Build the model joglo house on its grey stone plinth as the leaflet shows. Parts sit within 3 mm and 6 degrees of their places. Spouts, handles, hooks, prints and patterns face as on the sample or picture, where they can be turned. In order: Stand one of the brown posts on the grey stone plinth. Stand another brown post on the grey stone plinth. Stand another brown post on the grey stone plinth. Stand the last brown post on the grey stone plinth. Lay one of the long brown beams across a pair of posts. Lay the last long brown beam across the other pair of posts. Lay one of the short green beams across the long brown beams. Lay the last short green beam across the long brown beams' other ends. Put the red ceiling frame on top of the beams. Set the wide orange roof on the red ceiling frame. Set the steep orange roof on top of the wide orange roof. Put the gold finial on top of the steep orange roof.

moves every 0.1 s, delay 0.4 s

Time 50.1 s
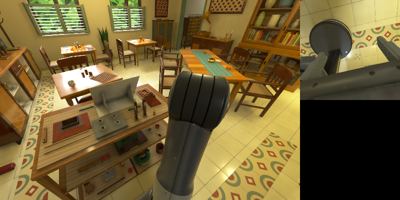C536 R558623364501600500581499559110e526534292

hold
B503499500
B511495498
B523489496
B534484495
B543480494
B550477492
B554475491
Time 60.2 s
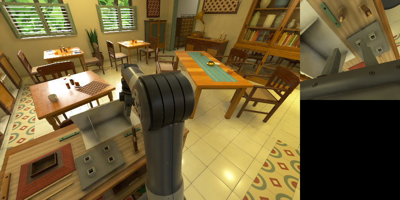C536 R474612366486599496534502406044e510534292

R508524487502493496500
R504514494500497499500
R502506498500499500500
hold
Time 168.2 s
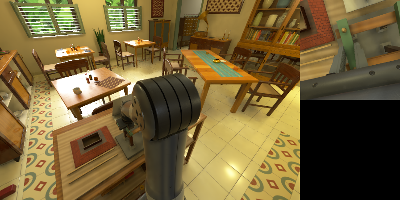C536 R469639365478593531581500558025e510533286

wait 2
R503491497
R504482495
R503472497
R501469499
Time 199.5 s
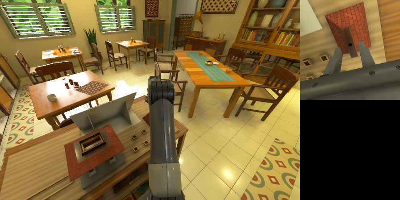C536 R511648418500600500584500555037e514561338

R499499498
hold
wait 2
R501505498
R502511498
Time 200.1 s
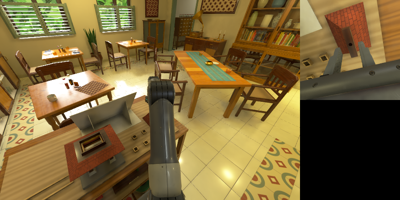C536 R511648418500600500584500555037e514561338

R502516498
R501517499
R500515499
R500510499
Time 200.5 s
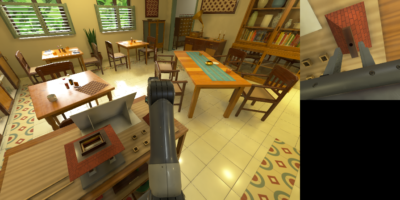C536 R511650417500600500583500555037e514561338

R500505499
hold
hold
hold
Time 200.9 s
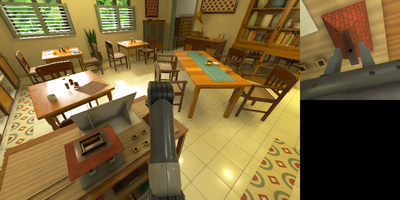C536 R511657417500600500583500555037e514563340

R500499499501500500464
hold
hold
hold
hold
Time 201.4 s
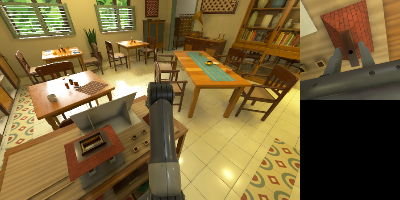C536 R511658417500600500583500555037e514564340

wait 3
R500494499
R500487499
R499477499500502500500
R497468497500505500500
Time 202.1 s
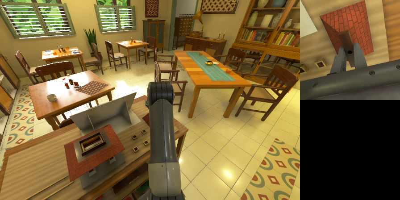C536 R511658417500600501584499555018e514563340

R492460490500509500500
R486456483500512500500
R480456478500514500500
R476460475500515501500
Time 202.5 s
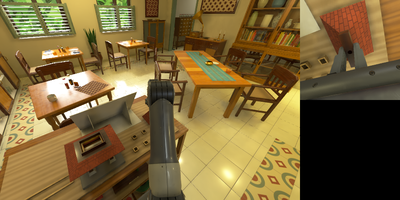C536 R511651417500600500585499553018e514562339

R474464471500516501500
R472467469500517500500
R472471470500518500500
R472473470500518500500
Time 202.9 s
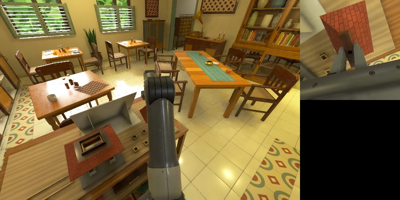C536 R504632410500600500593499536018e512553330

R471475469499518500500
R471477470499518500500
R471479469500518500500
R471481468500517501500
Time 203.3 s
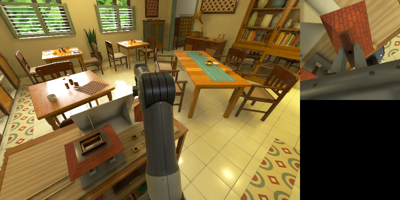C536 R491619397500600501600500510018e508544317

R471484468500517501500
R470485468500518500500
R469487467500518500500
R468489465500518500500
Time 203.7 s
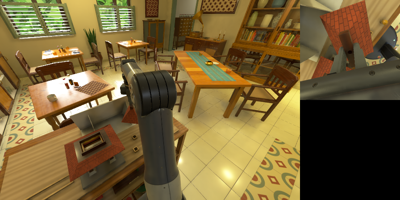C536 R478609383500600501598500482018e506539305

R467492464500518500500
R466494463500518501500
R466497463500517501500
R465499462500517500500
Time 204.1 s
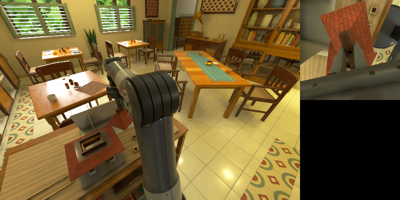C536 R464604369500600501590500457018e504536296

R465500462499516500500
R466501464499514501500
R470504469500511501500
R477507475500508500500
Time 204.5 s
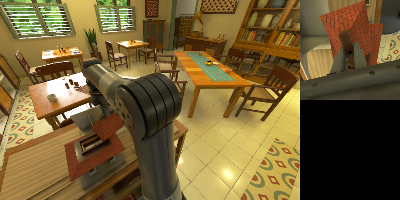C536 R449602353500600501575501434018e503534289

R487507485500505500500
R495506494
R499503498
hold
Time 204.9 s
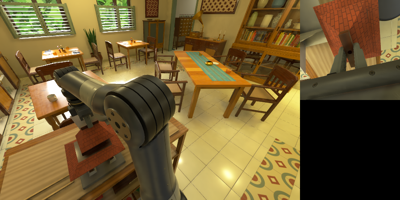C536 R434604338500600501561501421018e500534285

hold
hold
hold
hold
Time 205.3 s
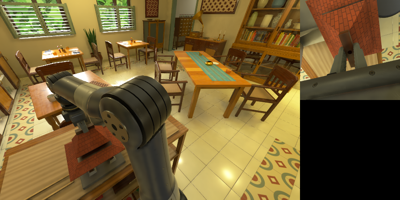C536 R431606335500600501559501419018e498534285

R502499501
R502499502
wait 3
R501502499
R500505499
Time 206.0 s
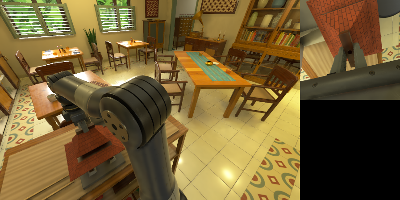C536 R432606336500600501559501419018e498534285

R500507500
R501507500
R501508500
R501509500
R501509500
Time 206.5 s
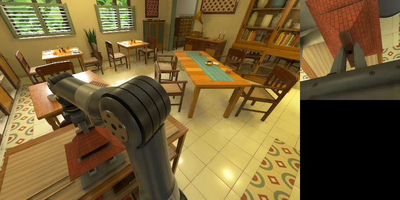C536 R431608336500600501559501419018e498534285

R501507500
R501504500
hold
hold
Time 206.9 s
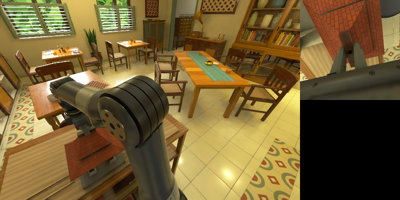C536 R431612336500600501559501419018e497534286

R501500500500500500515
hold
hold
hold
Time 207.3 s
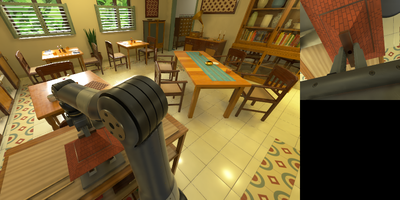C536 R431614336500600501559501419018e497535286

R501499500
hold
hold
R501492500500500500505
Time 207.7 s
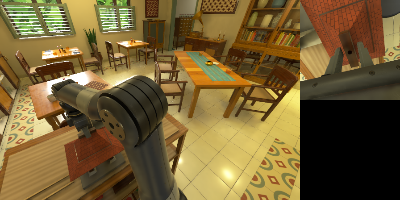C536 R431614336500600501559501419033e497535286

R502485501
R508481505
R516480511
R527489521
R536503528
R541513531
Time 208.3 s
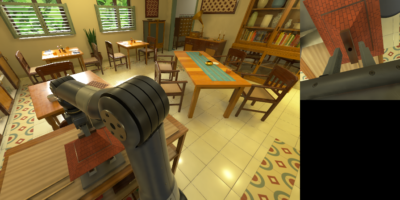C536 R432610336500600501559501419038e498534286

R541518530
R542521529
R543523527
R543525524
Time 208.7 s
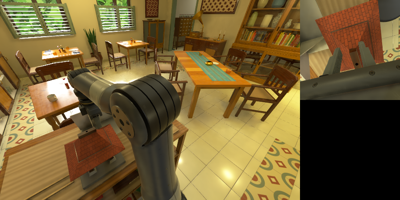C536 R445607346500600501559501419038e502534286

R543526521
R544527518500500500500
R545529516
R544529513
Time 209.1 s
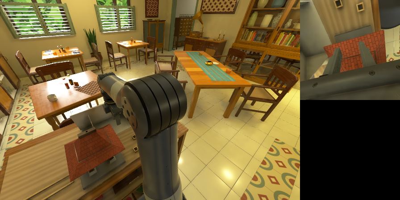C536 R463617358500600500559501419038e505534289

R543530510
R544531507
R544531506
R544532506
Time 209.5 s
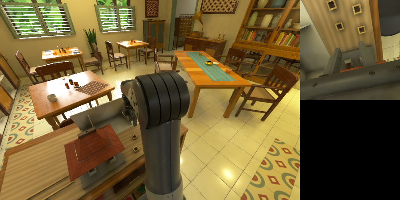C536 R485631367499600500559501419038e509535295

R542532506
R538531505
R530528503
R518520502
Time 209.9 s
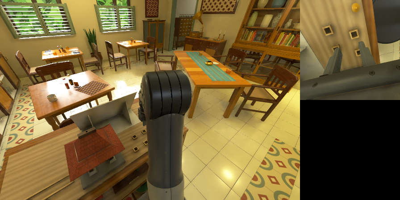C536 R504646370499600500559501419038e513537302

R508512501
R502505500
R500501499
R500500499
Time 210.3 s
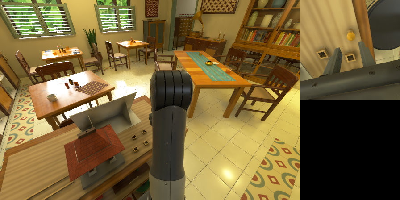C536 R517658371499600500559500419038e517540310

hold
hold
hold
hold
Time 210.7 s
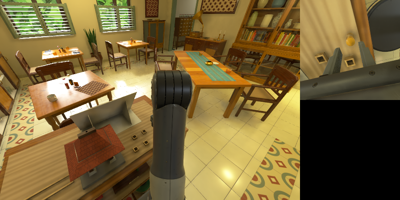C536 R518659371500600500559500419038e517541311

R499500499
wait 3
R501506500
R502513500
R502519499
R501522499
R500519500
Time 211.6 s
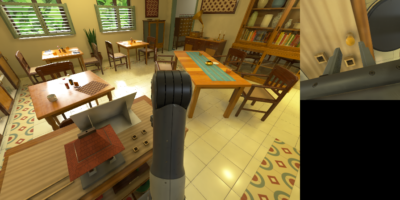C536 R518659371500600500559500419038e517541311

R500513500
R500506499
hold
hold
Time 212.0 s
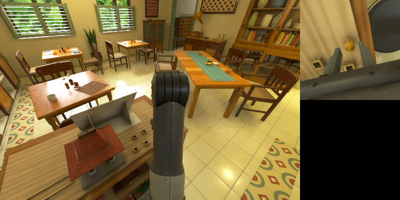C536 R518667371500600500559500419038e518544317

R500500500500500500462
hold
hold
hold
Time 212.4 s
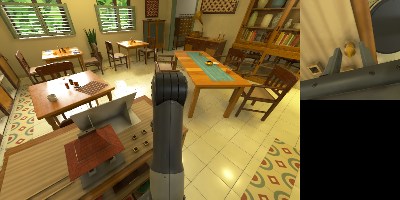C536 R518671371500600500559500419038e518545319

hold
hold
hold
hold
